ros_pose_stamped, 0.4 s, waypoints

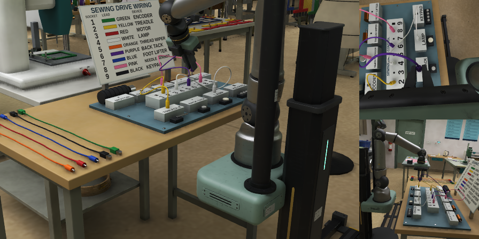R 365 -54 172, 1 -49 -87, -100 -1 0, 13. Base. Camera -645 1133 539, 63 -70 -34, -74 -67 1
pose: {position: {x: 0.3646, y: -0.0536, z: 0.1718}, orientation: {x: 0.686, y: -0.681, z: 0.182, w: 0.179}}
gripper: {position: 0.0126}
base: {forward: 0.0000, left: 0.0000, turn_left: 0.000}

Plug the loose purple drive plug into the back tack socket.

pose: {position: {x: 0.3641, y: -0.0547, z: 0.0989}, orientation: {x: 0.673, y: -0.675, z: 0.212, w: 0.216}}
gripper: {position: 0.0000}
base: {forward: 0.0000, left: 0.0002, turn_left: 0.000}
